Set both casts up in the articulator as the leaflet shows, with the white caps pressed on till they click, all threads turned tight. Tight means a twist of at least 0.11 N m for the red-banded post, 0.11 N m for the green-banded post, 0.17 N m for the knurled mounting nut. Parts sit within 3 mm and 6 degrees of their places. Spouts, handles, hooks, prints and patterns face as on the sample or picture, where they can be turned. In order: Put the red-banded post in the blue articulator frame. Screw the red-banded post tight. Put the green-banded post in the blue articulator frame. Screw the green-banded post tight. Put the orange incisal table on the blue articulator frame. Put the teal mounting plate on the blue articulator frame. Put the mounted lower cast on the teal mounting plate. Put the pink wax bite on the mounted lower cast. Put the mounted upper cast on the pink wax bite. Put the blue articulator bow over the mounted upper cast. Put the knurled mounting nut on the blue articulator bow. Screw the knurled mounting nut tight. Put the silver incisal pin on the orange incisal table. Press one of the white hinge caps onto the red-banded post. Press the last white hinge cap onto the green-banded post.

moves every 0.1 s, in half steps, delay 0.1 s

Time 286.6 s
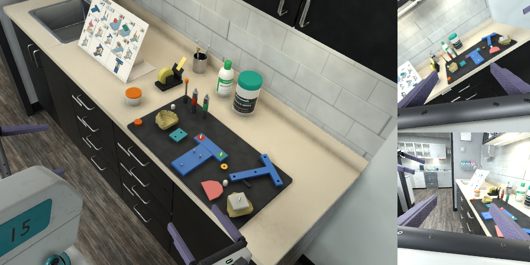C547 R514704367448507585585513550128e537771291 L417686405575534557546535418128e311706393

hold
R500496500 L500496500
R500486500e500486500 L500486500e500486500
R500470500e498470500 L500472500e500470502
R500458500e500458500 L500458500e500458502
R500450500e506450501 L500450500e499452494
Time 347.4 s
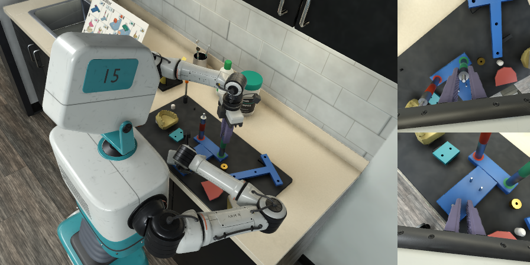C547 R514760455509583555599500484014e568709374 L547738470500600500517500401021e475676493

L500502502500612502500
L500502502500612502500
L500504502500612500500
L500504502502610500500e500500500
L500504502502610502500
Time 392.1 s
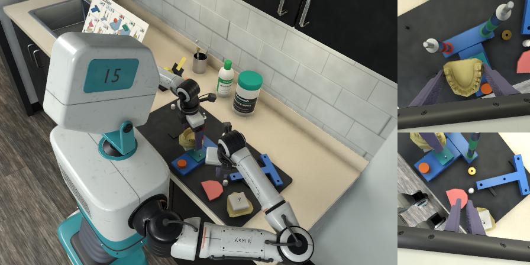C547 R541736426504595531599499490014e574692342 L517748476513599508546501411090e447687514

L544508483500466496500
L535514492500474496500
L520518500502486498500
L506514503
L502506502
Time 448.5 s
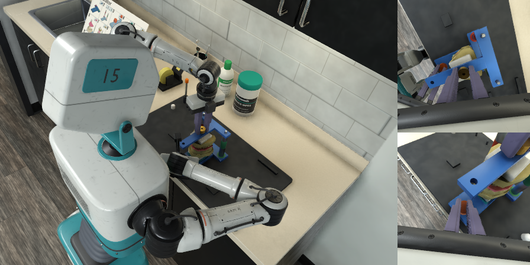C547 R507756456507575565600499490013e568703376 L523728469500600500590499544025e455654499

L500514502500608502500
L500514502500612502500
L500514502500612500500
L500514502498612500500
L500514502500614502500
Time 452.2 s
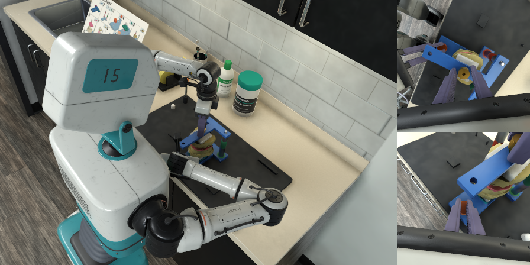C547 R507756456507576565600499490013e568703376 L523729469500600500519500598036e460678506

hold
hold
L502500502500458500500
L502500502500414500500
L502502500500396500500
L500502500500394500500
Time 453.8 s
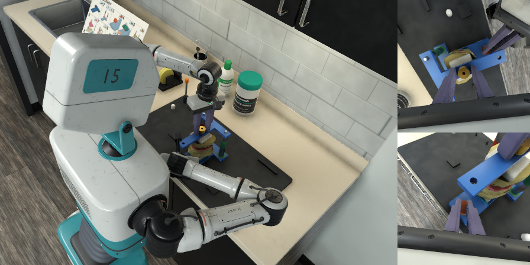C547 R507756456507575565600499490013e568704376 L524729470499600500418500443036e458671505

L500502500500396498500
L500500502500394500500
L500500502500394500500
L502500502500396500500e495478495
L500500500500396500500
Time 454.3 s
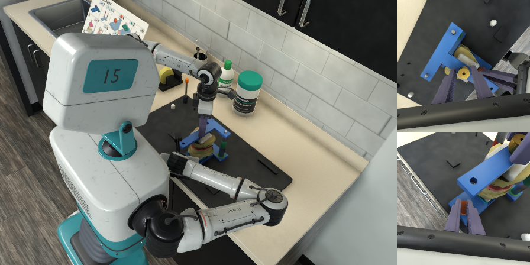C547 R507756456507575565600499490013e568704376 L524729469500600500502500400036e457667504

L500500500500396500500
L502502500500396500500
L502502502500396500500
L500500502500396500500e493476491
L500500500500394498500
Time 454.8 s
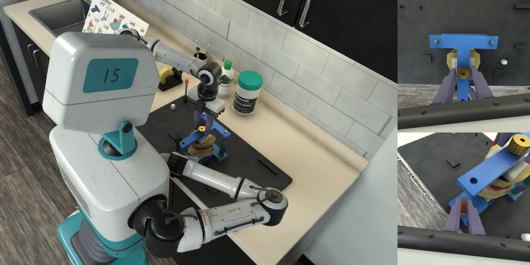C547 R507756456507575565600499490013e568703376 L524729469500600500584500446036e457661502

L500500502500394500500
L502500502500396500500
L502500502500396500500
L500500502500402500500
L500500500500440500500
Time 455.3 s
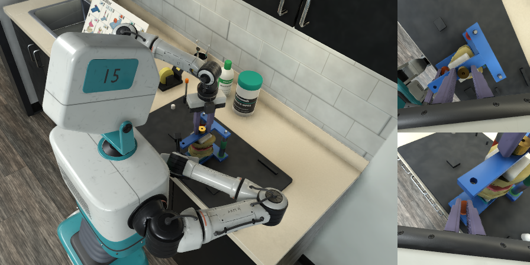C547 R507756456507575565600499490013e568703376 L524729469500600500592500540036e455655499

L500500500500478500500
hold
L500502502498500500464
hold
L502500502500502500500
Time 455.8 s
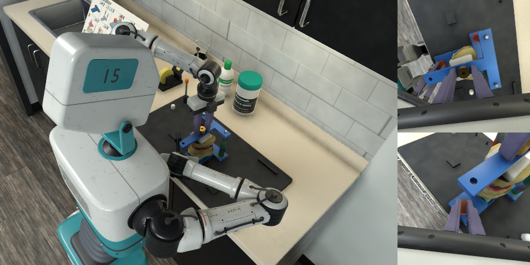C547 R507756456507575565600499490013e568703376 L524728469500600500583500556036e455654499

hold
hold
L500502502
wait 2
L500506502
L500512502500508500500
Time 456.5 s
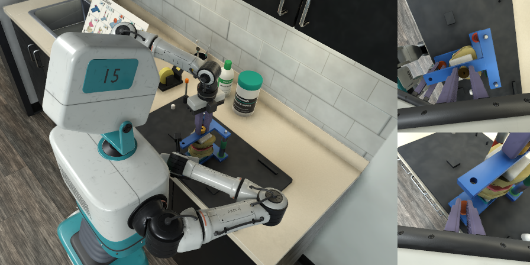C547 R507756456507575565600499490013e568703376 L524728469500600500583500555025e455654499

L500512502500546500500
L500512502500588502500e505520509
L500512502500608502500e505522509
L500512502500612500500e503524512
L500512502500612500500
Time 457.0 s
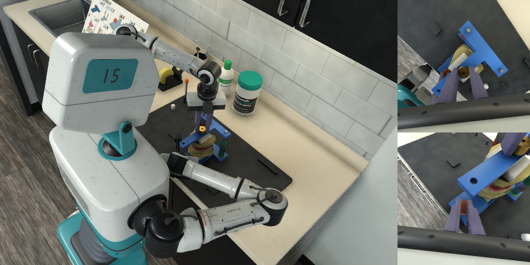C547 R507756456507575565600499490013e568704376 L524728469500600500600500505025e455657500

L502512502500612502500
L502512502500612502500
L500512502500612500500
L500512502498614500500
R500516500 L502512502500614500500
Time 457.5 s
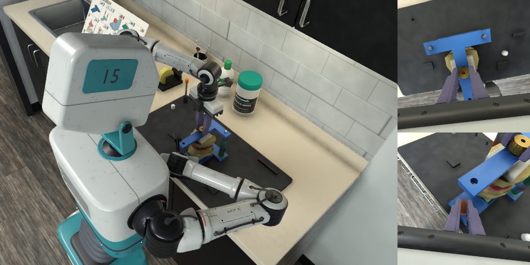C547 R507756456507575565600499490013e568704376 L524729469500600500563500423025e457663503

L502512502500612502500e505520505
L502512502500612502500e505518505
L502512502500612500500e505520505
L500512502500614500500e505522505
L500512502500614500500e505522505
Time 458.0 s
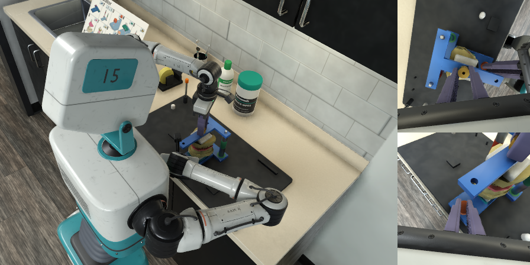C547 R507756456507575565600499490013e568704376 L524729469500600500455500410025e458668504

L502512500500612502500e506520503
L502512500500612502500e506520503
L500512502500614502500e504520504
L500512502500614500500e501520506
L500512500500612502500e504520504
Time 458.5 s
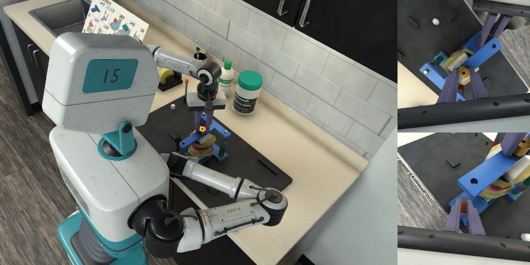C547 R507756456507575565600499490013e568704376 L524729469500600501400500494025e459672505

L500512500500612502500e506518501
L500512500500612502500e506518501
L500512502500614502500e506518501
L500512502500614502500e504516502
L500514502500612502500e504516502
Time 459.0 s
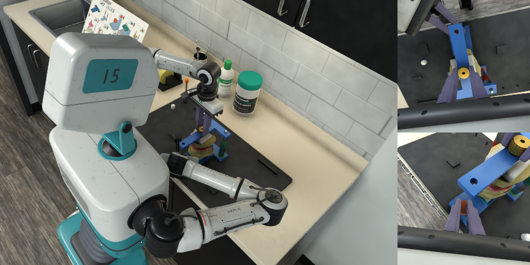C547 R507756456507575565600499490013e568704376 L524729469501600500445500583025e460676506

L500512502500604502500
L500508502500566502500
L500506502500526502500
L500504502
hold
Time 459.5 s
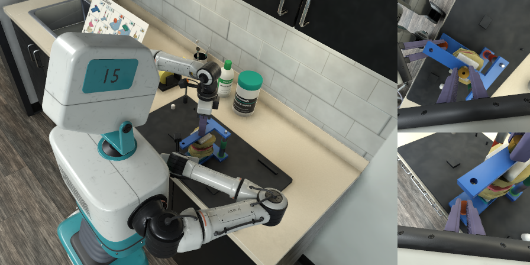C547 R507756456507575565600499490013e568704376 L524729469501600500512500599025e460678506

hold
L500504502500500502512
hold
hold
hold
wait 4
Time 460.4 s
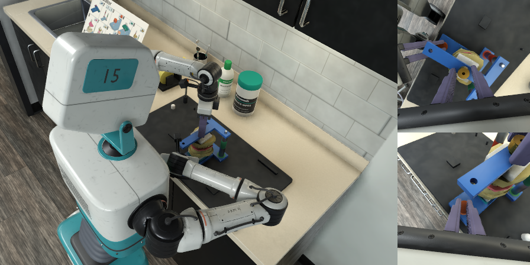C547 R507756456507575565600499490013e568704376 L524729469500600501513500599037e461678506

L500502502500456500500
L500500502500412498500
L500500502500396498500
L502500500498396500500
L502500502498396500500e496484498
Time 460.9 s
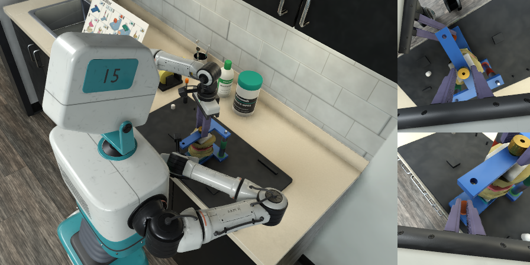C547 R507756456507575565600499490013e568704376 L524729469500600501462500593037e460677506

L500500502500396500500
L500500502500396500500
L500502502500396500500
L500502502500394500500
L500500500500394500500
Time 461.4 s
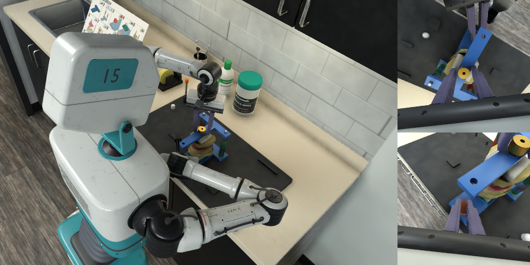C547 R507756456507575565600499490013e568704376 L524729469500600501402500520037e459673505

L502500500500396498500e494480497
L502500502500396498500
L500500502498396500500
L500500502498396500500
L500502502500396500500
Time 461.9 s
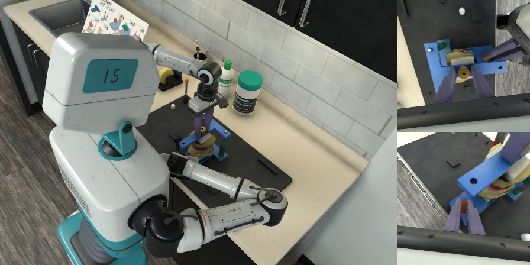C547 R507756456507575565600499490013e568704376 L524729469500600500429500430037e458669505

L500502502500402500500
L502500502500438500500
L500500502500478500500
hold
L500502500500500500463
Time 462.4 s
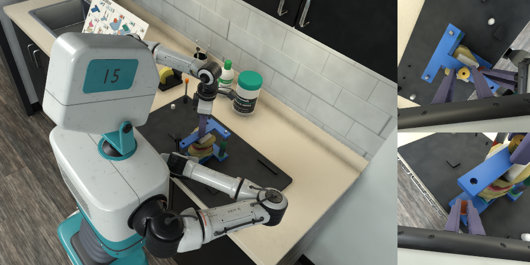C547 R507756456507575565600499490013e568704376 L524729469500600500488500401037e458667504

hold
hold
hold
hold
hold
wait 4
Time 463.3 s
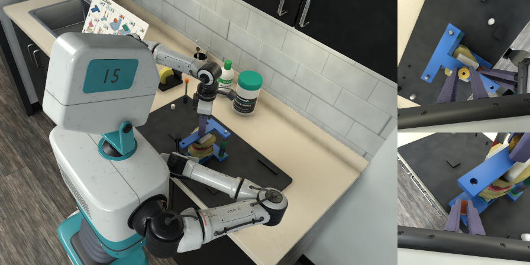C547 R507756456507575565600499490013e568704376 L524729469500600500488500401025e458667504

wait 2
L502506502
L502510502500508500500
L500512502500540500500e500504502
L500512502500574500500e500510504
L502512502500590500500e502516504
L502512502500594500500
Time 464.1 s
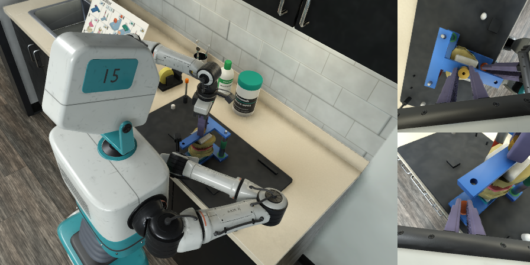C547 R507756456507575565600499490013e568704376 L524729469500600500461500408025e458667504

L500512502500596500500
L500512502498592502500
L500510502498572502500
L500510502500548502500
L500508504500536500500
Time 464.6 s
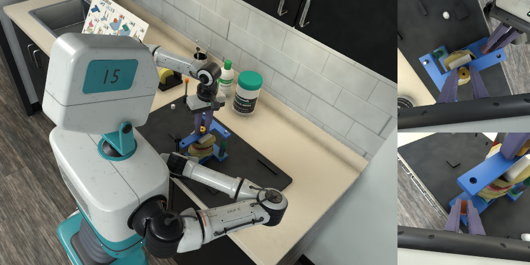C547 R507756456507575565600499490013e568704376 L524729469500600500407500462026e458671505

L500508502500534500500
L500508502500534500500
L500506502500530502500
L500504502500522502500
L500500502
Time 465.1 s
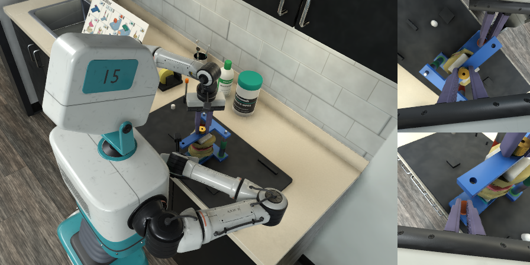C547 R507756456507575565600499490013e568704376 L524729469501600500400501490024e459673505

hold
L500498502
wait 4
L500496502
hold
hold
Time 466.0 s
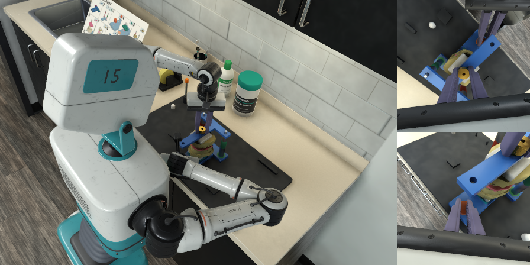C547 R507756456507575565600499490013e568704376 L524729469500600500400500493024e459673505

L500496502500504500513
hold
hold
L500498502
hold
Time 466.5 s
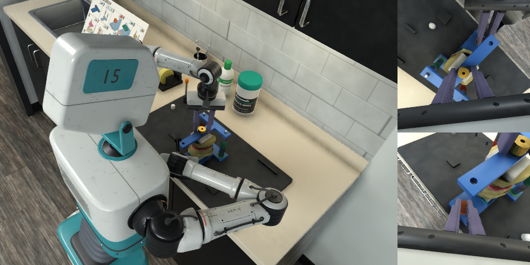C547 R507756456507575565600499490013e568704377 L524728469500600500400500494037e459673505

hold
hold
L502502502
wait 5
L500504500
hold
